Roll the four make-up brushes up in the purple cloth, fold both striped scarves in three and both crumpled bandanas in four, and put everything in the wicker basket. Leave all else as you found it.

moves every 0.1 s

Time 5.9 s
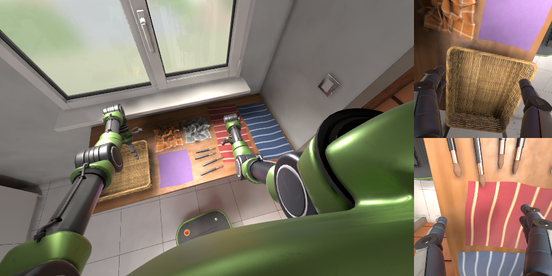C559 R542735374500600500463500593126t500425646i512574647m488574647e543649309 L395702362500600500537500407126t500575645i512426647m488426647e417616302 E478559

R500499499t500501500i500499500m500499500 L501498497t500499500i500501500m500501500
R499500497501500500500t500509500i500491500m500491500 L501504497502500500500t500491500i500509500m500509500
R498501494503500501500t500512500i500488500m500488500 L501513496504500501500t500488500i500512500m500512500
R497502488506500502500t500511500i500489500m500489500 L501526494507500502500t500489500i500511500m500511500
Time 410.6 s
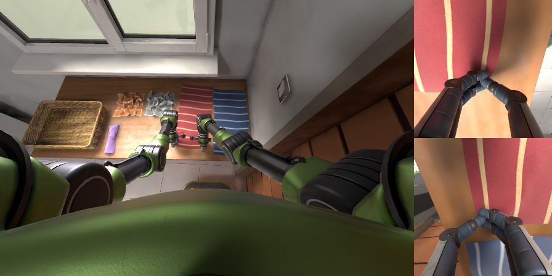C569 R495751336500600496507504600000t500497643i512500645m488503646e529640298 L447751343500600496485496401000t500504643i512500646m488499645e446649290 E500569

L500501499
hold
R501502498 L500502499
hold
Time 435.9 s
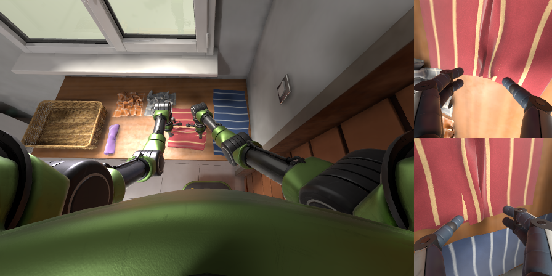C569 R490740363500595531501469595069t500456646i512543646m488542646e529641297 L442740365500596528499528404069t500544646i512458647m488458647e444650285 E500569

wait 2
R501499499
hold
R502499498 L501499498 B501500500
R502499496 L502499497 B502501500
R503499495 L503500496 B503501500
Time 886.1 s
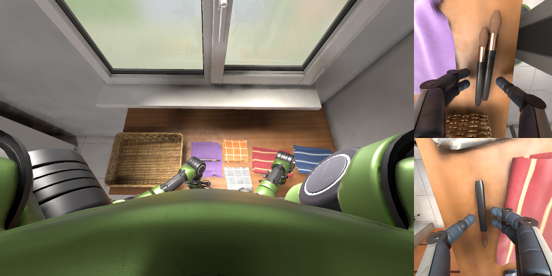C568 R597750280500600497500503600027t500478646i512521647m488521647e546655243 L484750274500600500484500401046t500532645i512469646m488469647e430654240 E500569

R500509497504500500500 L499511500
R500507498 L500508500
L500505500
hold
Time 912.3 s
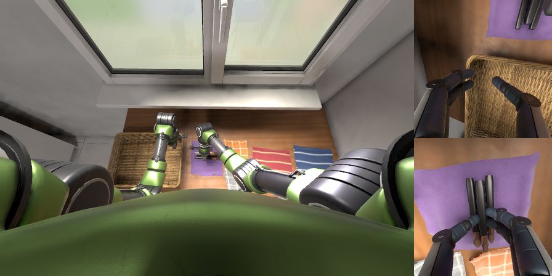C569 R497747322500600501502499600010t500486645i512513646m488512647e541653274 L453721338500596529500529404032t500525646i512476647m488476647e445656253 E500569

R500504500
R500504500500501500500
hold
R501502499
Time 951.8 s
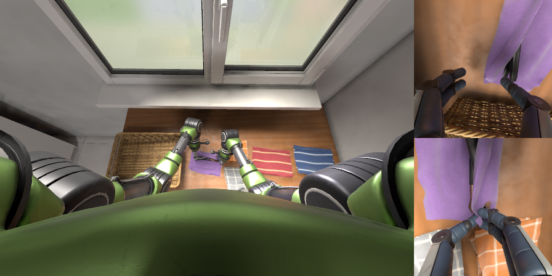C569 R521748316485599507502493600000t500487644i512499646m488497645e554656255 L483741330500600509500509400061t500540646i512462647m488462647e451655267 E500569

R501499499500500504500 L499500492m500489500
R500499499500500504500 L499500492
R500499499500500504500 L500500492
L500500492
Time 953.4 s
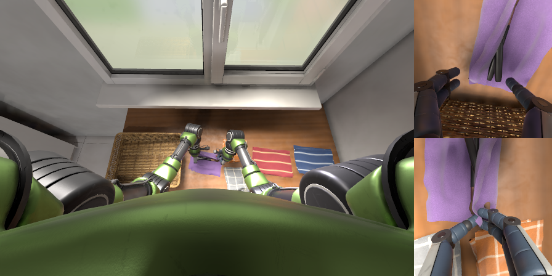C569 R522748316472596507502493600000t500487644i512499646m488497645e555656254 L483744321500600506500506400082t500550646i512452647m488451647e449656262 E500569

R500500499500500501500 L500509499498500500500
R500499499500500501500 L500510500498500500500
L500510499498500500500
R500500500500500501500 L499509499498500500500
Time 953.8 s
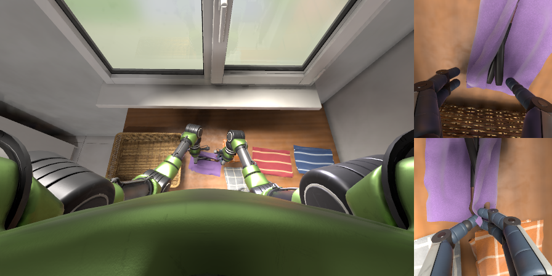C569 R522748316471596507503493600000t500487644i512499646m488497645e555656253 L483747321500600503500503400082t500550646i512452647m488451647e450655265 E500569

R500500499 L500507499
hold
hold
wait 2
L499500498
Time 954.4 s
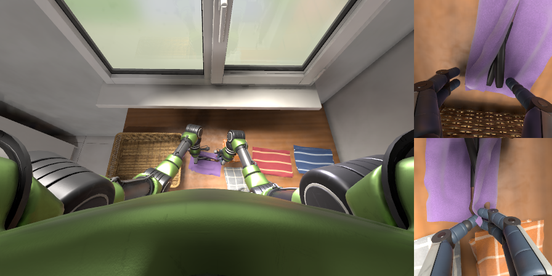C569 R522748316471595507503493600000t500487644i512499646m488497645e555656253 L483749321500600502500502400082t500550646i512452647m488451647e451655267 E500569

L499500496
L500499493
L500499491
L500499489
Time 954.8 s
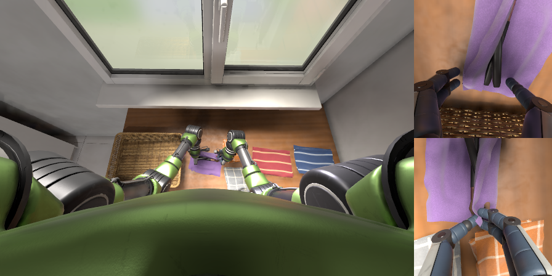C569 R522748316471595507503493600000t500487644i512499646m488497645e555656253 L483749320500600502500502400082t500550646i512452647m488451647e450655265 E500569

L500499488
L500499488
L500499488
L500499488
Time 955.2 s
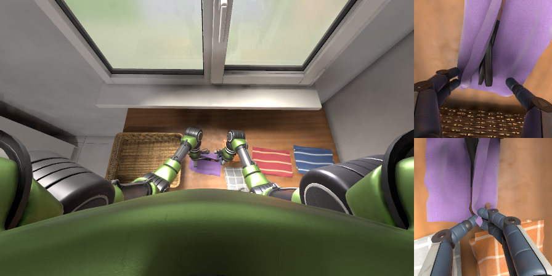C569 R522748316471595507503493600000t500487644i512499646m488497645e555656254 L483748316500600502500502400082t500550646i512452647m488451647e449656262 E500569

L500500487
L500500487
L501499488
L500499488
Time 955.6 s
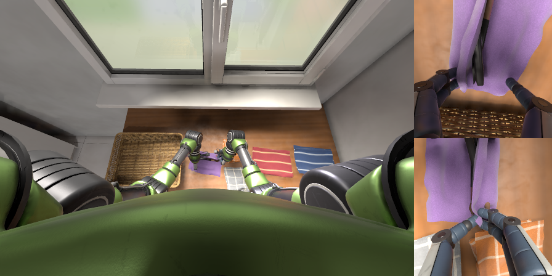C569 R522748316471595507503493600000t500487644i512499646m488497645e555656254 L483748312500600502500502400082t500550646i512451647m488451647e447656258 E500569

L500499489
L500497490
L500496490
L500496491
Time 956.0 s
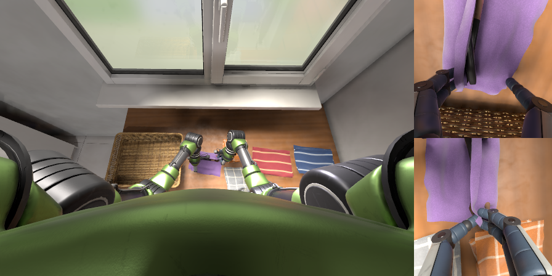C569 R522748316471595507503493600000t500487644i512499646m488497645e555656254 L483748309500600502500502400082t500550646i512451647m488451647e446656255 E500569

L500497494
L500498496
hold
hold
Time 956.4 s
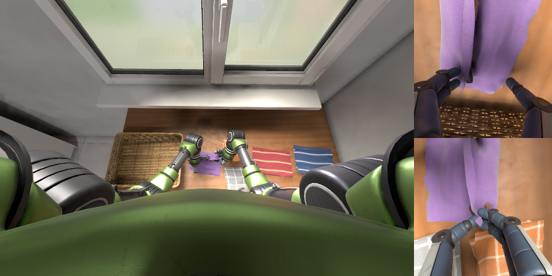C569 R522748316471595507503493600000t500487644i512499646m488497645e555656254 L483747307500600502500502400082t500550646i512451647m488451647e445656254 E500569

L500499499501500500500
hold
hold
hold
hold
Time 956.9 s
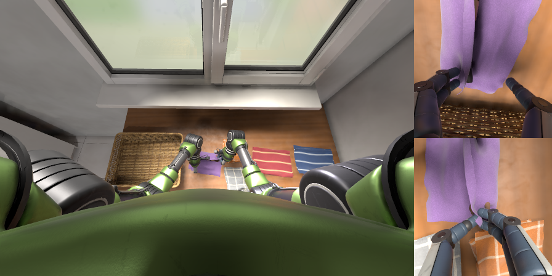C569 R522748316471595507503493600000t500487644i512499646m488497645e555656254 L483747307500600503500503400082t500550646i512451647m488451647e445656253 E500569

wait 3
L500499498
L500498496
L500496493
L500495491501500500500
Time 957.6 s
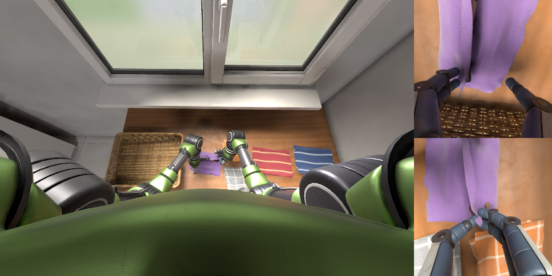C569 R522748316471595507503493600000t500487644i512499646m488497645e555656254 L483746306500600503500503400082t500550646i512451647m488451647e444656253 E500569

L500494489
L500495488502500500500
L499496487
L500498487
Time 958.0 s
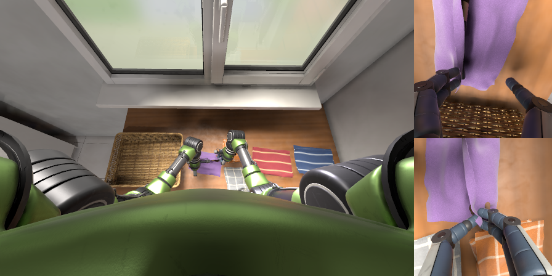C569 R522748316471595507503493600000t500487644i512499646m488497645e555656254 L483745302500600505500505400082t500550646i512451647m488451647e442656249 E500569

L500500487
L500502487
L500503488
L500504489
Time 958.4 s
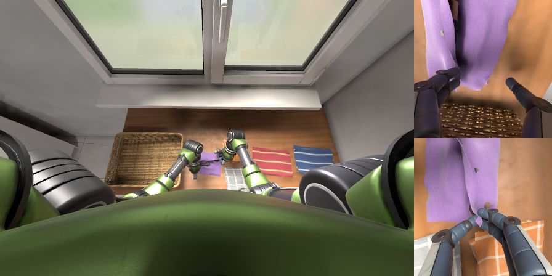C569 R522748316471595507503493600000t500487644i512499646m488497645e555656254 L483745298500600505500505400082t500550646i512451647m488451647e440656246 E500569

L500504491499500500500
L500503493
L500502496
hold
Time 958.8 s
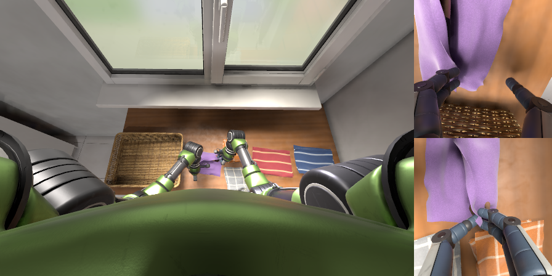C569 R522748316471595507503493600000t500487644i512499646m488497645e555656254 L483746296500600504500504400082t500550646i512451647m488451647e439656245 E500569

hold
hold
R500499498
R500499497500500499500
R500499494500500498500
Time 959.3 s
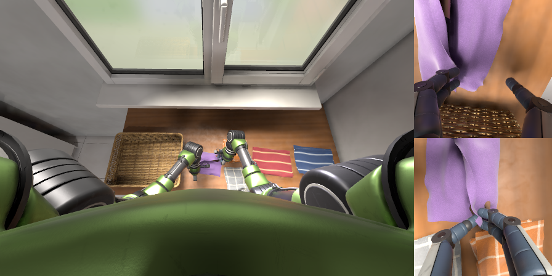C569 R522748316471596507503493600000t500487644i512499646m488497645e555656253 L483747296500600504500504400082t500550646i512451647m488451647e439656245 E500569

R500499493500500497500
R500499491500500497500
R500499492500500497500
R499499493
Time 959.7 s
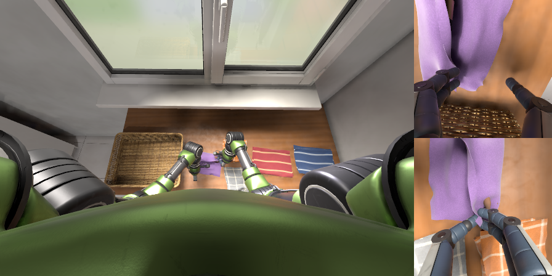C569 R522747314475597507502493600000t500487644i512499646m488497645e555656251 L483747296500600504500504400082t500550646i512451647m488451647e439656245 E500569

R499499494
R500500496500500499500
hold
hold
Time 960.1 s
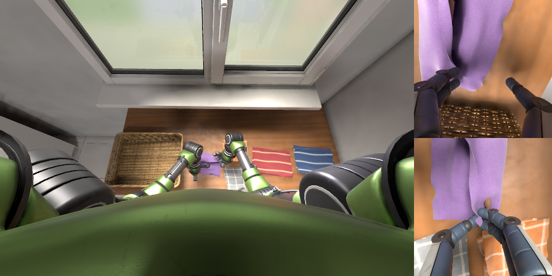C569 R522747313476597507502493600000t500487644i512499646m488497645e556656251 L483747296500600504500504400082t500550646i512451647m488451647e439656245 E500569

hold
R500499499
R500499498t500514494i500489494m500492495
R500499497501500499500t500503498i500505499m500507500
R500500495t500489501i500522501m500524502
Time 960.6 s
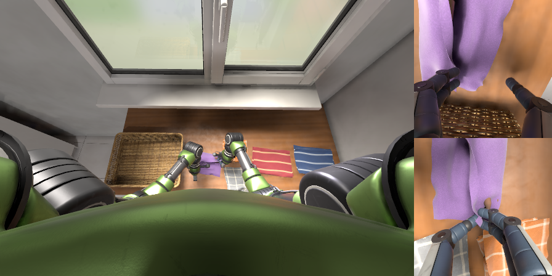C569 R522747312476597507502493600000t500487644i512500646m488498645e556656250 L483747296500600504500504400082t500550646i512451647m488451647e439656245 E500569

R499500494500500498500t500484502i500526501m500529502
R499499492500500497500t500483502i500524501m500525501
R499499491500500496500t500491501i500513500m500513500
R499500490500500495500
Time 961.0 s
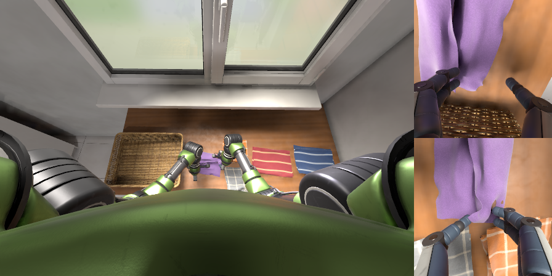C569 R522747310479598507502493600038t500471645i512526646m488527646e556656248 L483747296500600504500504400082t500550646i512451647m488451647e439656245 E500569

R498500490500500495500m500501500
R498500490500500495500
R498500490500500495500
R498500490500500495500
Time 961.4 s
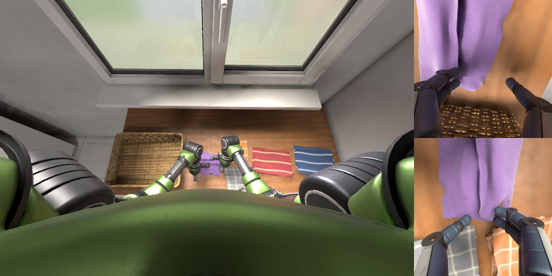C569 R521748307485599507502493600040t500471645i512528646m488528646e557656247 L483747296500600504500504400082t500550646i512451647m488451647e439656245 E500569

R498500490500500496500
R499500490500500496500
R499500490500500496500
R499499491
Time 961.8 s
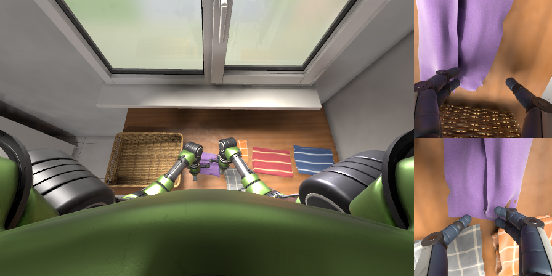C569 R521748304491599507501493600040t500471645i512528646m488528646e558656245 L483747296500600504500504400082t500550646i512451647m488451647e439656245 E500569

R499499493500500497500
hold
R499500497
hold
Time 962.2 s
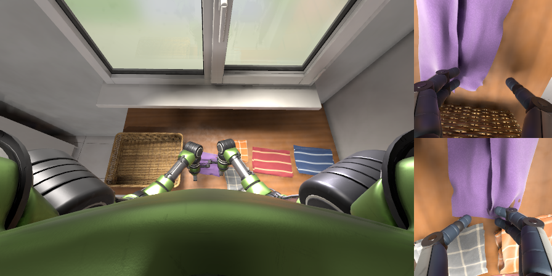C569 R520748302493600507501493600040t500471645i512528646m488528646e559656245 L483747296500600504500504400082t500550646i512451647m488451647e439656245 E500569

R500500499
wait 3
R500499498t500502500i500499500m500498500 L499499499t500492500i500508500m500508500
R499499497499501501500t500507498i500495499m500495499 L499498499500501499500t500488500i500512500m500512500
R498498496499502501500t500503500i500498500m500498500 L498497500500502499500t500488500i500512500m500512500
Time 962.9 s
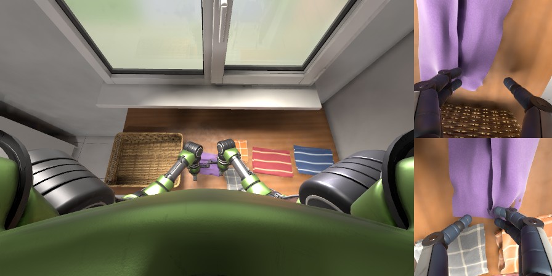C569 R520748302493600507501493600039t500472645i512528646m488527646e559656245 L483746296500600504500504400074t500546646i512455647m488455647e439656245 E500569

R498498495498503501500t500499500i500500501m500501500 L497497500500502498500t500488500i500512500m500512500
R498498494498503501500t500497501i500502501 L497497500500503498500t500488500i500512500m500512500
R497498494498504501500 L496498500500503498500t500488500i500512500m500512500
R498499494498504501500 L496498500500503498500t500497499i500502499m500503499
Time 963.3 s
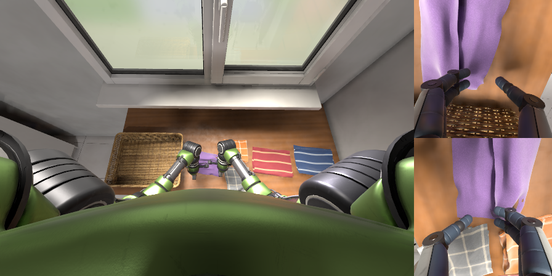C569 R520747300492600505505496600037t500472645i512527647m488527646e559656244 L482745297502600504496504400041t500529646i512472647m488471647e439656244 E500569

R498499494498504501500 L496499500500503499500t500490497i500508498m500508498
R498500493 L496500501500503499500t500498500i500501500m500501500
R498500493499502501500 L495500502500503498500t500491498i500507499m500507499
R499501494499502501500 L495501502499503498500t500501501i500501501m500501501
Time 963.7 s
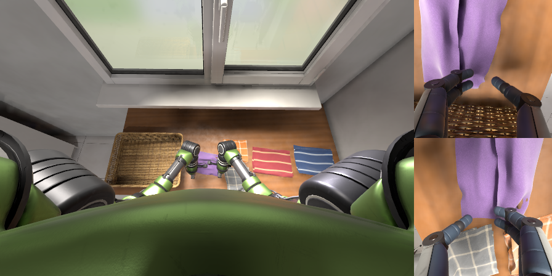C569 R519747298491600503509497600038t500472645i512527647m488527646e560656243 L481745297504600504493504400031t500524645i512476646m488475646e439656244 E500569

R499501494499503501500 L495501502499503498500t500496499i500504499m500504499
R499502494 L495502503500503499500t500503502i500499501m500499501
R499502494499502501500 L495503504500503499500t500502501
R499502495500502501500 L495503504500503499500
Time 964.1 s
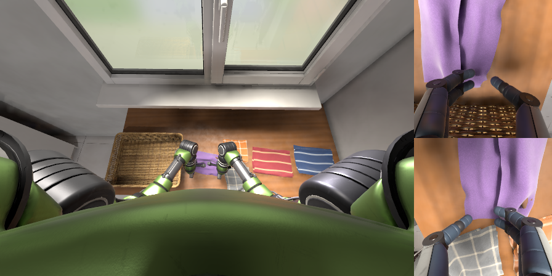C569 R519748296490600502512499599038t500472645i512527647m488527646e560656242 L479746298507600503489503401029t500523645i512477646m488477646e440656244 E500569

R499503495500503501500 L495503504500503498500
L496503504
R499502496 L497503503500502499500
hold
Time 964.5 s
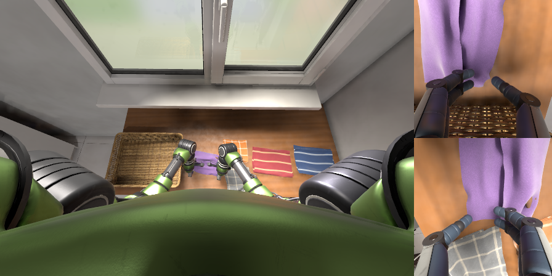C569 R518748295490599503514499599038t500472645i512527647m488527646e561656241 L477747300508600502487503401030t500524645i512477647m488477647e441656245 E500569

hold
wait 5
R500500500
L500501500
R499501500499500501500 L500503500500500499500
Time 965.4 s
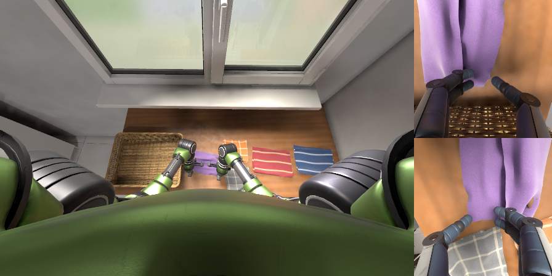C569 R518749295490599503514499599038t500472645i512527647m488527646e561656241 L477748300509600502486503401030t500524645i512477647m488477647e441656245 E500569

R499502500 L500504500
R498503501500500501500 L499505500500500498500
R498503501500500501500 L499505501500500498500
R498503501 L500504501500500498500
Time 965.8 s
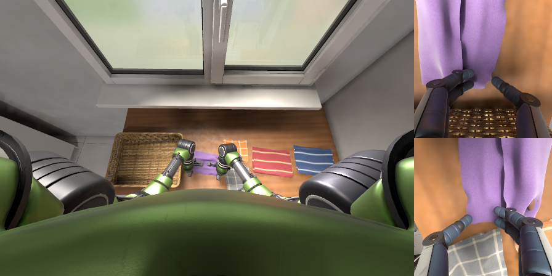C569 R518750295488599502514500599038t500472645i512527647m488527646e560656242 L477749300510599502486503401030t500524645i512477647m488477647e441656246 E500569

R499502501500500502500 L500503502500500498500
R499502500 L500503502
R500502500 L500503503
R499502500 L500502503
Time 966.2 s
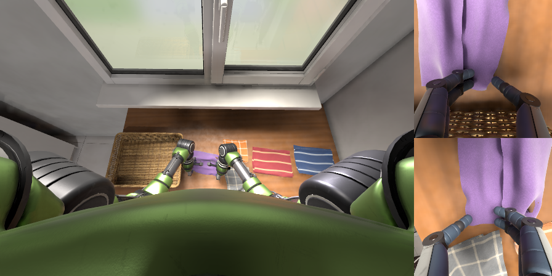C569 R517751296487599502514500599038t500472645i512527647m488527646e560656243 L477751301512599502486503401030t500524645i512477647m488477647e442656247 E500569

R499502500 L500501504
R499502500 L501501504
R500502500 L501501504500500499500
L500501503
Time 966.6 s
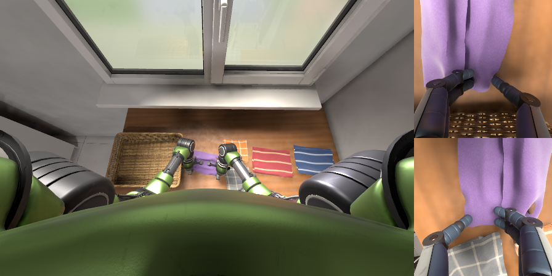C569 R517751296487599502514500599038t500472645i512527647m488527646e560656244 L477751303513599502486503401030t500524645i512477647m488477647e443656248 E500569

R500501500 L500500502
hold
hold
L500500500
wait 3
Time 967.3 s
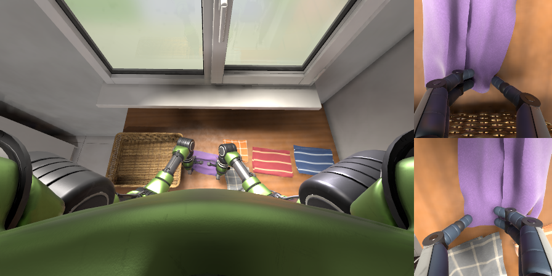C569 R517752296487599502514500599038t500472645i512527647m488527646e559656244 L477751304513599502486503401030t500524645i512477647m488477647e443656249 E500569

hold
R500501500 L500501499
R500502500 L501502499
R499503500 L501503499
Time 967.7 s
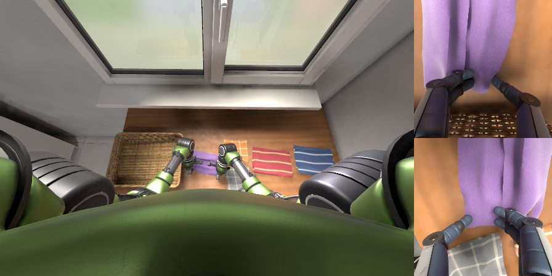C569 R517752296487599502514500599038t500472645i512527647m488527646e559656244 L477752304513599502486503401030t500524645i512477647m488477647e443656249 E500569

R499503499 L501503500
L500503500
R500502499500500501500 L500502500
R500502499m500501501 L500502499
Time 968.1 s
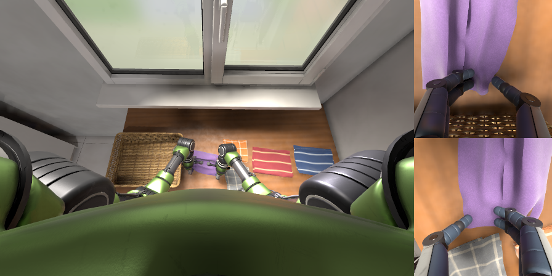C568 R517753297487599502514500599038t500472645i512527647m488527646e559656244 L478752304513599502486503401030t500524645i512477647m488477647e443656250 E500569

hold
Rm500501502
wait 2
Rt500505500i500495500m500496501 Lt500496500i500505500m500505500
hold
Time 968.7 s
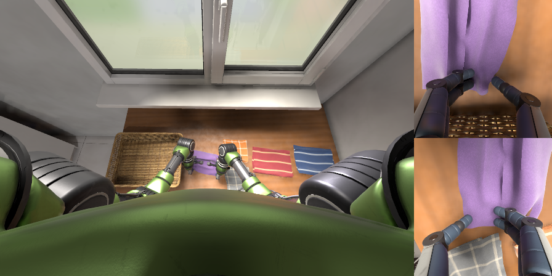C568 R517752297486599503515499599036t500473645i512526647m488526646e559656244 L478752304513599502486503401029t500524645i512478647m488477647e443656250 E500569

Ri500495500 Lt500496500i500505500
R500502498t500505500i500495500m500496500 Lt500496500i500505500m500505500
Ri500495500m500496500 Lt500496500i500505500
Rt500505500i500495500 Lt500496500i500505500m500504500
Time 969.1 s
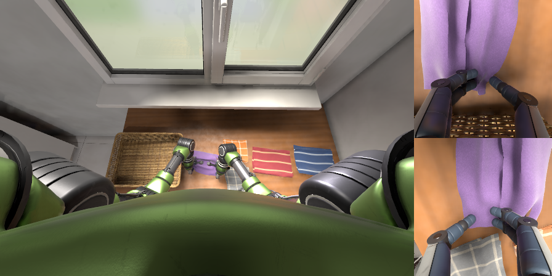C568 R517752297486599503514499599025t500479645i512520647m488522646e559656244 L478752304513599502486503401019t500519645i512484647m488483646e443656250 E500569

Rt500505500i500495500m500496501 Lt500496500i500505500m500504500
Rt500505500i500495500 Lt500496500i500506500m500504500
Rt500505500i500495500m500497501 Lt500496500i500506499m500504500
Rt500505500i500494500m500496501 Lt500496500i500506499m500504500
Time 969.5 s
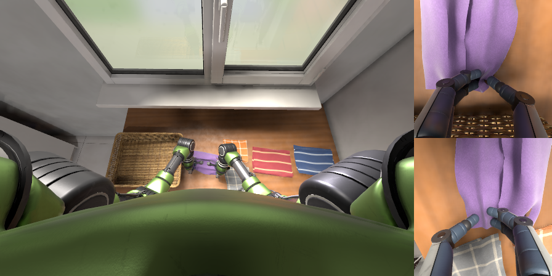C568 R517752297486599503514499599016t500484645i512515647m488520646e559656244 L478752304513599502486503401011t500516645i512489647m488486646e443656250 E500569

Rt500505500i500494500m500496500 L500502500t500496500i500505500m500504500
Rt500505500i500494499m500496500 Lt500496500i500504500m500504500
R500503498t500505500i500494499m500496500 Lt500496500i500504500
Rt500505500i500495500 Lt500495500i500505500m500504501
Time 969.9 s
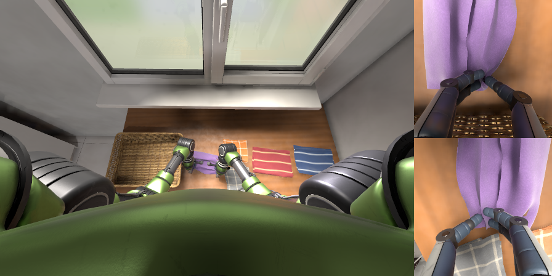C568 R517752297486599503514499599004t500491645i512508647m488515646e559656245 L478752304513599502486503401003t500512645i512494647m488490646e443656250 E500569

R500502498t500505500i500495500m500497501 Lt500495500i500505500
Rt500505500i500495500m500497501 Lt500495500i500505500m500505500
Rt500506500i500493500m500497501 Lt500494499m500505500
Rt500502499i500493499m500496500 Lt500498499m500506500
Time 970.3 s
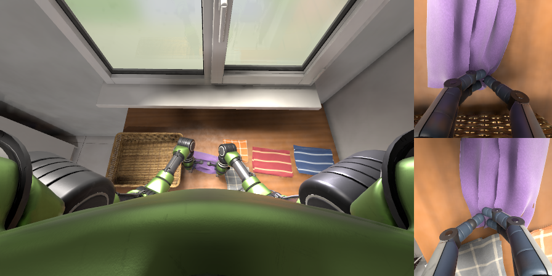C568 R517752297486599502514500599000t500493647i512507648m488513647e559656245 L478752304513599502486504401000t500510647i512497648m488492647e443656250 E500569

Ri500497498m500495500 Lm500507500
Rm500495500 L500503498m500507499
R501502498m500495500 Lt500489496i500508496m500507497
Rt500507497i500492497m500498499 L499502497t500481491i500514493m500512493
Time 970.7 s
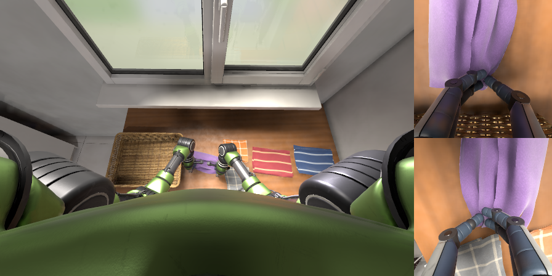C569 R516752297486599502514500599000t500492646i512506648m488509646e559656244 L478752304513599502486504401000t500511647i512498648m488495648e443656250 E500569

Rt500515492i500486494m500493496 L499502497t500475487i500519490m500517491
Rt500522488i500480491m500487494
R500502498t500523487i500480490m500486493 L500502498i500518490
R500502499m500489495 Lt500478488
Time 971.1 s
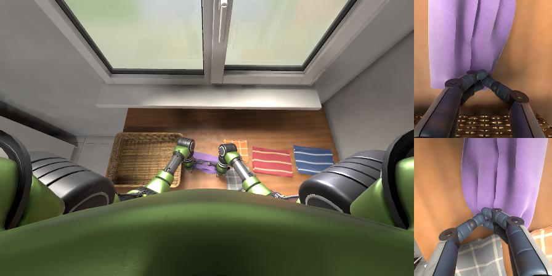C568 R517752297486599502514500599000t500494645i512506648m488506645e559656244 L478752304513599502486504401000t500509646i512498647m488496646e443656250 E500569

Lm500515492
hold
hold
L500503499
hold
R500503499
L500502498
R500502499
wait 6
R500500499 L499501499
